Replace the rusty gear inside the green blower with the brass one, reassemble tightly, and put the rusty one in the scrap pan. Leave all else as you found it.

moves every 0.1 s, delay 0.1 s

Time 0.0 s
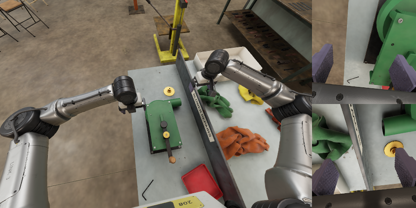C565 R559622333500600500402500481094e624585284 L470624301500600500598500519094e395586269

hold
R500497500 L500497500
R500491500e500491500 L500491500e500491500
R500484500e500483500 L500484500e500483500
R500482501e500481500 L500483500e500481500
R500488500e500487500 L500489500e500488500
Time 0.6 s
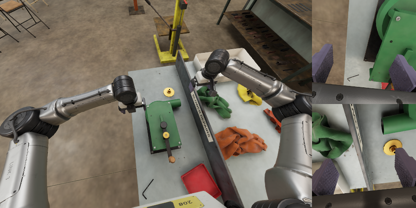C565 R559622333500600500402500481094e624585284 L470624301500600500598500519094e395587269

hold
hold
hold
hold
hold
B500498504
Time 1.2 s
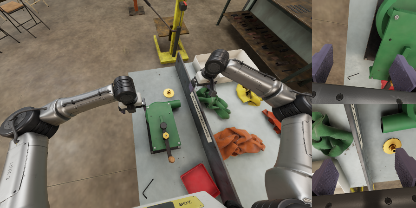C565 R559622333500600500402500481094e624584284 L470624301500600500598500519094e395586269

B500494511
B500488520
B500483529
B499478538
B498473546
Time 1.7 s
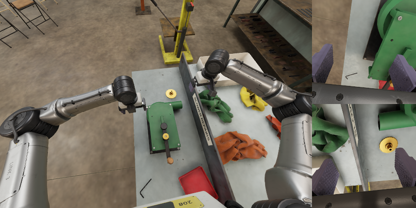C565 R559622333500600500402500481094e624584282 L470624301500600500598500519094e395586271

B498467554
B496463560
B493459566
B491455572
B488452576
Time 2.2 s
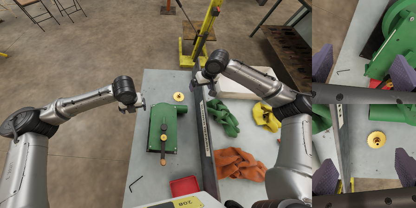C565 R559622333500600500402500481094e624584281 L470624301500600500598500519094e395586272

B484449580
B480448583
B477448585
B474448586
R500500501 B470450586
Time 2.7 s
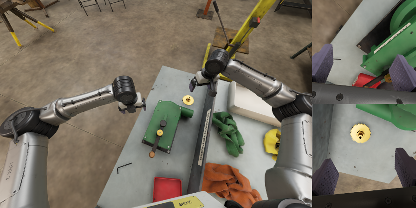C565 R559622333500600500402500481094e624584281 L470624301500600500598500519094e395586274

B467454584
B466457583
B465461580
B465465576
B466470571
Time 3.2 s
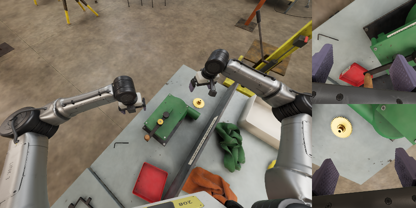C565 R559622333500600500402500481094e624584282 L470624301500600500598500519094e395586274

B468475566
B470479559
B473483552
B477486545
B481490537
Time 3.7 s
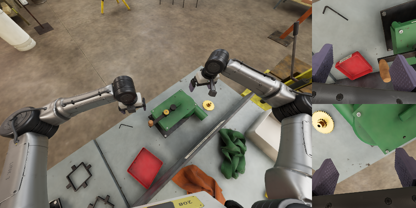C565 R559622333500600500402500481094e624584283 L470624301500600500598500519094e396586272

B486493528
B490495519
B495498511
hold
hold
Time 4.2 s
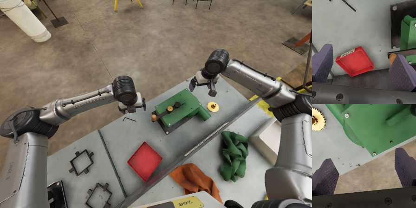C565 R559622333500600500402500481094e624584284 L470624301500600500598500519094e395586270

hold
hold
hold
hold
hold
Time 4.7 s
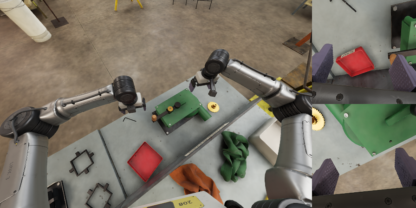C565 R559622333500600500402500481094e624584284 L470624301500600500598500519094e395586269

hold
R501501501500491500460 L509494501500506500460
R503503502500481500460 L520489503500514500460
R505504504500469500460 L536490506500524500460
R507506505500460500500 L547497507500531500500
R507507505500456500460 L553501507500535500500
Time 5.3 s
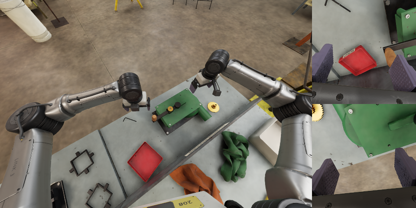C565 R560623334500600500410500457088e624584284 L478621302500600500600500500094e402584274

R507507505500455500500 L554502507500536500460
R507506505500454500500 L554503508501536500500
R507506506500454500500e502496499 L552505508501535499500
R507507505500454500500 L549505507500533499500
R507506505501454500500 L543505506500530500500
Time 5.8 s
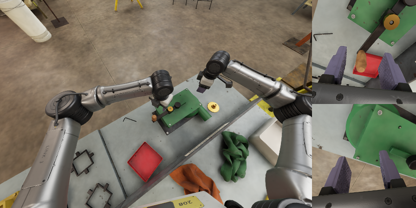C565 R564627337500600499469500405048e625584283 L506623306500600500580500440050e428583284

R507507505500454500500 L532504504500522500500
R506507505500456500500 L520503503500514500500
R504506504500464500500 L508501502
R503504503500474500500
R502501501500486500500 L500500500501500499500
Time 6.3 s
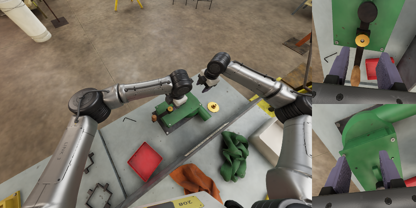C565 R567630339500600500544500410048e626584282 L520625309500600500555500417046e442583286

hold
R500500500 L500500500500500500500
hold
L500501500
L499506499500503500500
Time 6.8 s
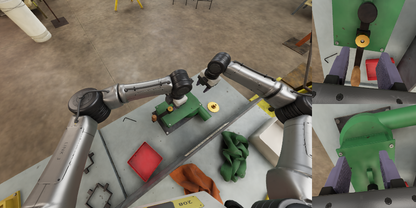C565 R568631340500600500555500416048e626584282 L520624309500600500555500416046e442583286

L498513499500507500500
L497523500500513500500e498507499
L497530500500517500500
L497531500500515500500
L498527500500510500500
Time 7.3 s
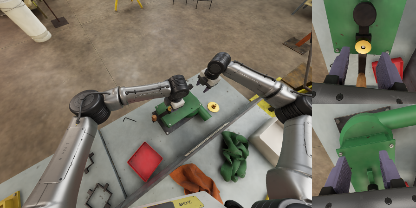C565 R567630340500600500555500416048e626584282 L519633309500600500540500409046e441586285

L500520500
L500512500
hold
L500501500500500500500
hold
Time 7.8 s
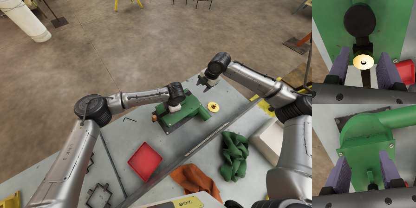C565 R567630340500600500555500416048e626584282 L519642308500600500532500405046e441590284

L500500500500500500460
L500500500500500500460
L500500500500500500460
L500500500
L500500500500500500461
hold
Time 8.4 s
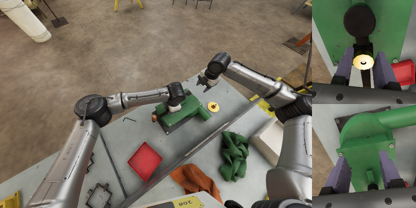C565 R567630340500600500555500416048e626584282 L519642309500600500532500405030e441590284

hold
hold
L500500500500497500500
L500500500500492500500
L500500500500483500500
L500500500500474500500
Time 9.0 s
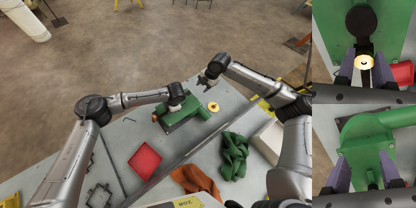C565 R567630340500600500555500416048e626584282 L519642309500600500536500407029e441591284

L500500500500472500500
L500500500500478500500
L500500500500486500510
hold
hold
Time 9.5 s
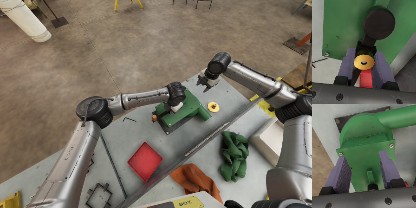C565 R567630340500600500555500416048e626584282 L519642309500600500568500426029e441593283

hold
hold
hold
L504500503
L510500509
L513500509e515494502
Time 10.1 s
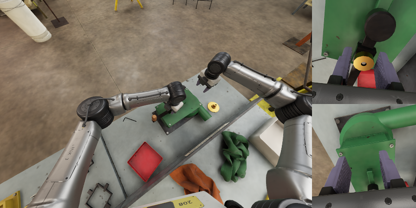C565 R567630340500600500555500416048e626584282 L520642309500600500569500427039e442593283

L512500501e511496501
L503500493
L493500486
L486500481
L484501479
